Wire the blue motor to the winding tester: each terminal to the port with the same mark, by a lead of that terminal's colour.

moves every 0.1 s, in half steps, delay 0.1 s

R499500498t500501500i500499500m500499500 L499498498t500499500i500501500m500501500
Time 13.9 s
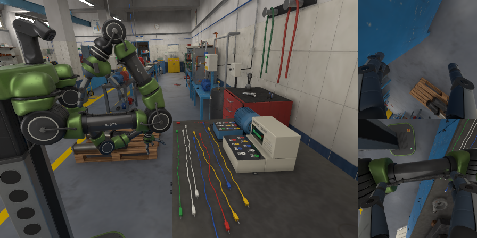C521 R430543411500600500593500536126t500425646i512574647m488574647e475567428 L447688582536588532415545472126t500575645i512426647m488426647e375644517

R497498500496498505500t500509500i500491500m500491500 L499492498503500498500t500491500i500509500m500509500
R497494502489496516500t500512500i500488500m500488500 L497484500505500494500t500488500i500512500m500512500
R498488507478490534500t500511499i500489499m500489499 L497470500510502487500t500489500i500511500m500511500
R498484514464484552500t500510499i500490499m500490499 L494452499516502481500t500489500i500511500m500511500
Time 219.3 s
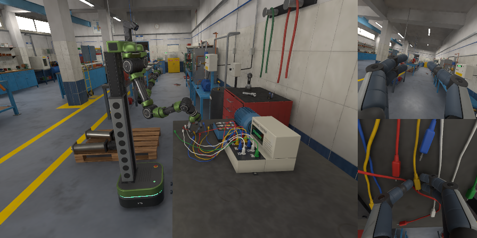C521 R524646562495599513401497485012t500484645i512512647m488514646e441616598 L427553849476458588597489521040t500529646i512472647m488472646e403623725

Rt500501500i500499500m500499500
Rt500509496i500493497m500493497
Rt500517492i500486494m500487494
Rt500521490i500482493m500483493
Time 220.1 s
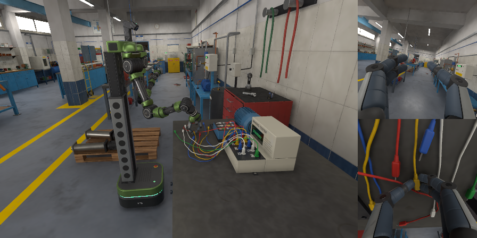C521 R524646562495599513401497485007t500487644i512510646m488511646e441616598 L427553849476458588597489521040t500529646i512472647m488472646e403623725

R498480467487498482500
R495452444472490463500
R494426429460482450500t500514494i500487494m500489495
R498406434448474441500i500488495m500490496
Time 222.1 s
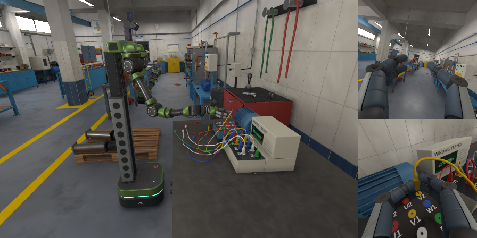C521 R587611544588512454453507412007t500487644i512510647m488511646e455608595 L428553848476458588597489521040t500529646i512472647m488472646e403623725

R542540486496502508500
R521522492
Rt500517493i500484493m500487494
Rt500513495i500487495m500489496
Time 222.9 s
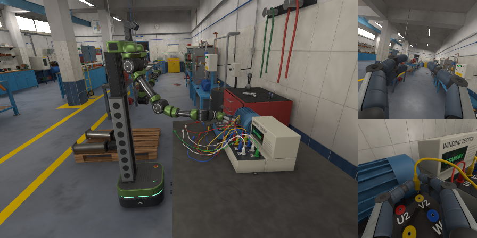C521 R595618542587515453452503412008t500486645i512510647m488511646e461604593 L427553848476458588597489521040t500529646i512472647m488472646e403623725

hold
R496506501498500501500t500517492i500485493m500487494
R497516502497500500500t500518492i500484493m500486494
R497524502
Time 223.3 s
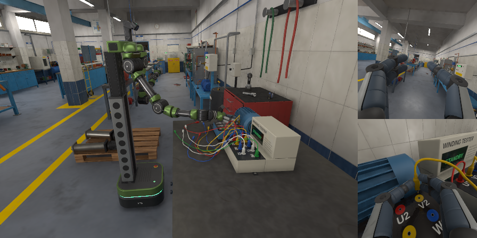C521 R595618542587515453452503412007t500486644i512510647m488511646e461604593 L427553848476458588597489521040t500529646i512472647m488472646e403623725

R497526502
R497524502
R496522501
hold
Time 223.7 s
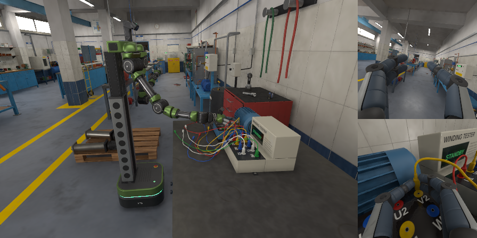C521 R595623542587514452452502412007t500487644i512510647m488511646e461604593 L427553848476458588597489521040t500529646i512472647m488472646e403623725

hold
R498504501t500519491i500483492m500485493
Rt500521489i500481491m500483492
Rt500524488i500479490m500481491
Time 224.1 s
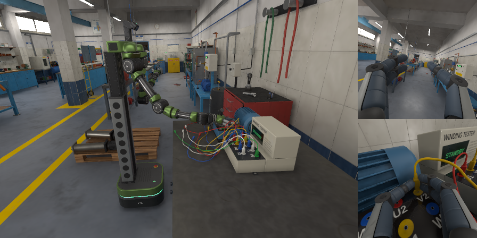C521 R594624542587513452452502412007t500487644i512510647m488511646e462604592 L427553849476458588597489521040t500529646i512472647m488472646e403623725

Rt500524487i500478489m500480490
hold
R498504501t500525487i500477488m500479490
R498514501500500503500t500525486
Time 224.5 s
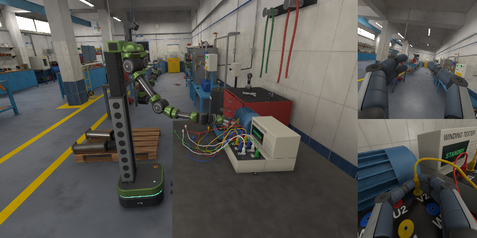C521 R595624542587513452452502412007t500487644i512510647m488511646e462604592 L427553848476458588597489521040t500529646i512472647m488472646e403623725

R498524501501500504500i500476488m500479489
R498530501502500506500
R500532500
R498534501
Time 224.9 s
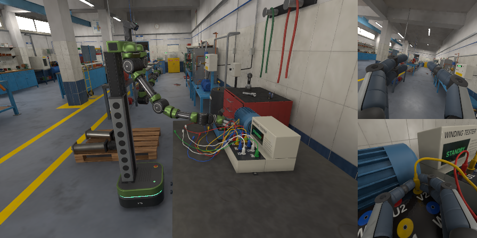C521 R595625542587514452452501413007t500487644i512510647m488511646e463603592 L427553849476458588597489521040t500529646i512472647m488472646e403623725

R498534501
hold
hold
R497514500501500502500
R497502500502498499500
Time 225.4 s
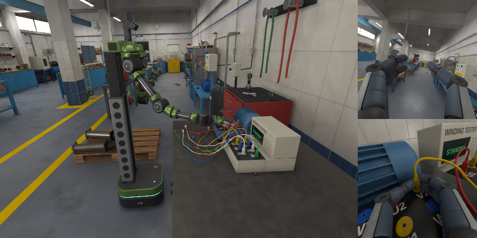C521 R595626542587514452452501413007t500487644i512510647m488511646e463602592 L427553849476459588597489521040t500529646i512472647m488472646e403623725

R497498500
R496494501
R496494501
hold
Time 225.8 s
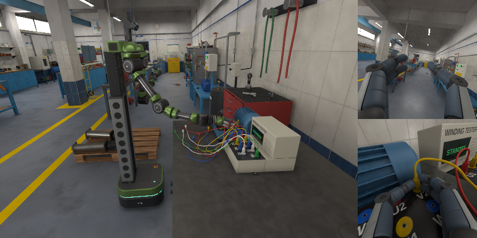C521 R595626542587514453452502412007t500487644i512510647m488511646e462603592 L427553848476458588597489521040t500529646i512472647m488472646e403623725

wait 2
Rt500520491i500482492m500483493
R498496501t500507497i500494498m500494498
Rt500499500i500501500m500501500
R495496504t500498500i500502500m500502500
R480490510500500497500t500497500i500503500m500503500
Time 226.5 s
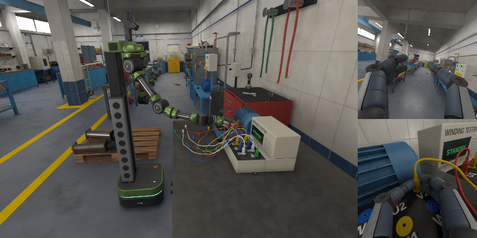C521 R594626542587514453452502412010t500485644i512512647m488513647e462603592 L427553848476458588597489521040t500529646i512472647m488472646e403623725

R459482518503498498500t500497500i500504500m500504500
R420468527512496499500t500487501i500514500m500513500
R387454533524494505500i500514500m500513500
R368452531537496512500
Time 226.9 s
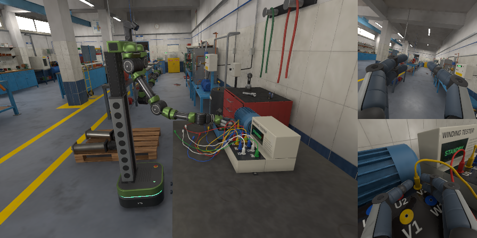C521 R587623545588515455453505412027t500477645i512520647m488521647e452611596 L428553848476458588597489521040t500529646i512472647m488472646e403623725

R368460524547498520500i500505499
R372476513554506529500
R378490507558512537500
R379500499560520543500
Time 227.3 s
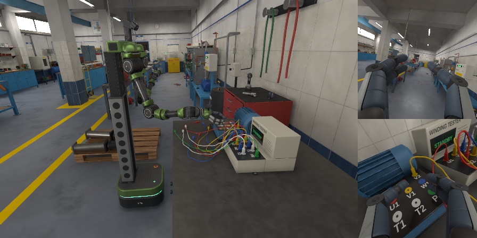C521 R567618549585536461452522415039t500472645i512528646m488528647e438617601 L427553848476458588597489521040t500529646i512472647m488472646e403623725

R380506493562528546500
R380510487565536546500
R384512482566544548500
R390516480566550548500
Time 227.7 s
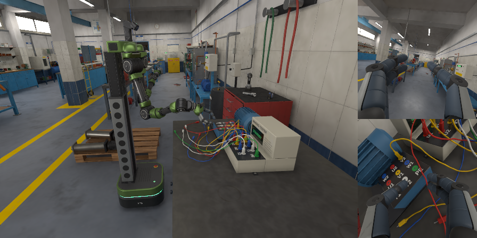C521 R548619548567567467434534433040t500472645i512528646m488528647e434619602 L427553848476458588597489521040t500529646i512472647m488472646e403623725

R397520480566556548500
R407530480565562546500
R417538480565564546500
R428550481563566548500
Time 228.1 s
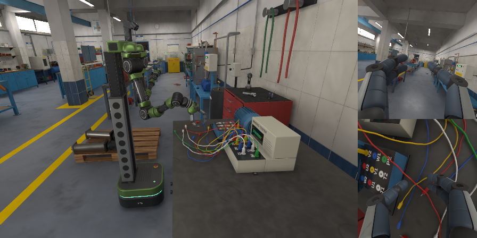C521 R533623545542588478413532464040t500472645i512528646m488528647e435618600 L427553848476458588597489521040t500529646i512472647m488472646e403623725

R442560483560564547500
R459564486551556544500
R474560489542544539500
R486548495530530530500
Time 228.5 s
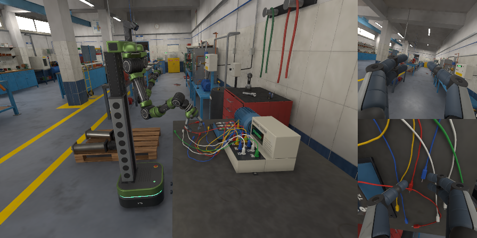C521 R522634542511599503401511508040t500472645i512528646m488528647e440615593 L427553848476458588597489521040t500529646i512472647m488472646e403623725

R493534498520520520500
R496518501511510512500
hold
hold
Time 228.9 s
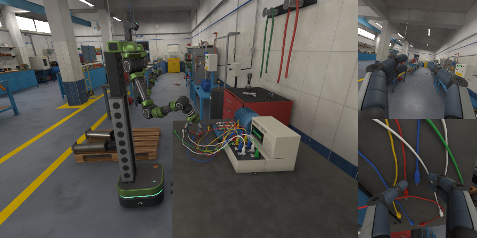C521 R521640542500599514402497519040t500472645i512528646m488528647e442613591 L427553848476458588597489521040t500529646i512472647m488472646e403623725

hold
hold
R498508501500502500500t500508500i500492500m500491500
R497516500502504499500t500502500i500498500m500497500
R497520500t500512497i500491498m500490498
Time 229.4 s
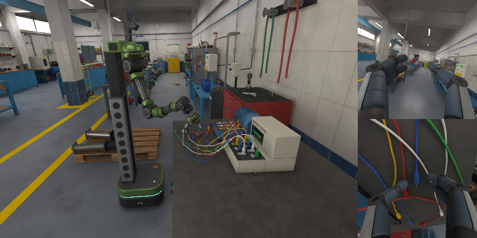C521 R521640542500599514402497520032t500475645i512525646m488524647e442613591 L427553848476458588597489521040t500529646i512472647m488472646e403623725

R497518500t500504500i500496500m500494500
R497514500500502500500t500503501
R498514501t500501501i500498501m500497500
R498516501i500496501m500498500
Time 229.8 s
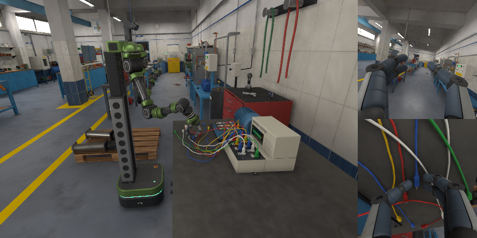C521 R521643542500599515402497522022t500480645i512520646m488518647e442614592 L427553848476458588597489521040t500529646i512472647m488472646e403623725

R498518501t500510496i500492498m500491497
Rt500501500i500498500m500499500
Rt500507498i500494498m500494498
Rt500496502i500502501m500504501
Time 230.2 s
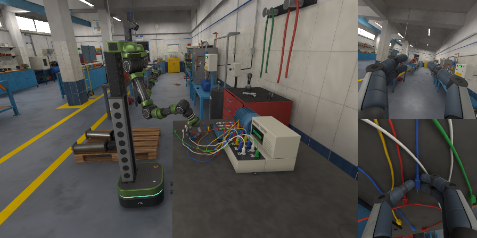C521 R521646542500599514402497522012t500485644i512515646m488514646e441614592 L427553848476458588597489521040t500529646i512472647m488472646e403623725

hold
hold
Ri500503501
Rt500503501i500498501m500497501
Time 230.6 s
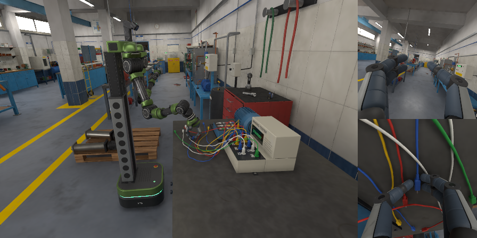C521 R521646542500599514402497522016t500483645i512515646m488517646e441614592 L427553848476458588597489521040t500529646i512472647m488472646e403623725

R498502501i500497501
Rt500505500i500496500m500495500
Rt500506500i500495500m500494500
Rt500501500i500498500m500494500
Rt500506497i500496498m500495498
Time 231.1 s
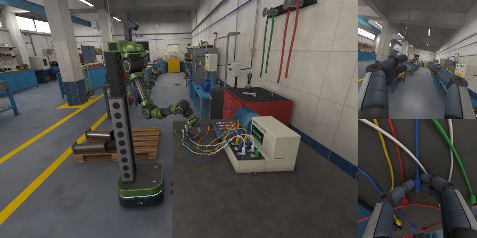C521 R521646542500599514402497522009t500487646i512513647m488513647e441614592 L427553849476458588597489521040t500529646i512472647m488472646e403623725

Rt500515494i500488496m500489495
Rt500522489i500483493m500483492
Rt500522489i500482493m500482492
Ri500483493
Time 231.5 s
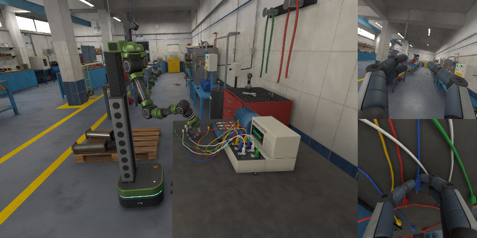C521 R521646542500599514402497522006t500489645i512512646m488512647e441614592 L427553848476458588597489521040t500529646i512472647m488472646e403623725

hold
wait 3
R497488502492494493500
R497470502484488485500
R499442506467476472500t500519491i500485494m500484493
